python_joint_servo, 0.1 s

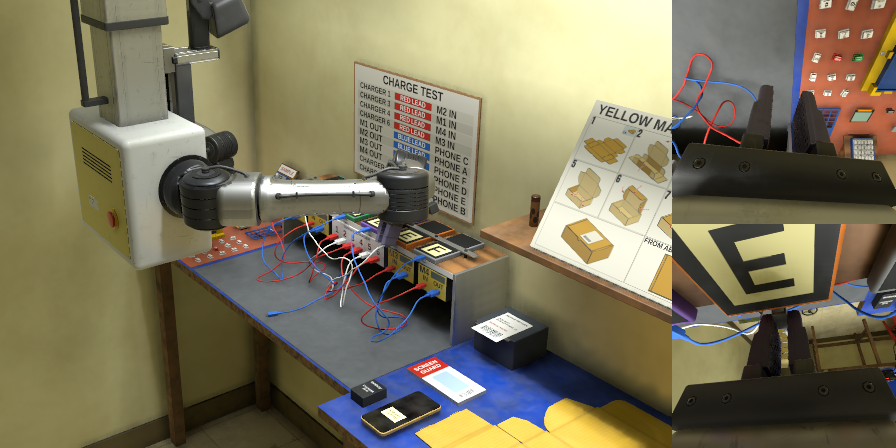R joints 92 40 -102 94 -73 92 52, 501 -215 1024, -34 0 -94, 1 -100 0, 11. L joints 89 66 -107 139 -104 79 -115, 332 267 982, 0 0 -100, 17 98 0, 23. Torso joints 378. Camera -680 -1661 1854, 54 75 -39, 81 -58 0
right.servo_j([1.614, 0.706, -1.775, 1.647, -1.273, 1.609, 0.908])
right.gripper.move(0.011)
left.servo_j([1.554, 1.156, -1.861, 2.433, -1.809, 1.381, -2.014])
left.gripper.move(0.023)
torso.move(0.378)

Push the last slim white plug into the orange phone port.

right.servo_j([1.613, 0.696, -1.773, 1.617, -1.274, 1.614, 0.890])
right.gripper.move(0.000)
left.servo_j([1.555, 1.155, -1.861, 2.431, -1.809, 1.381, -2.015])
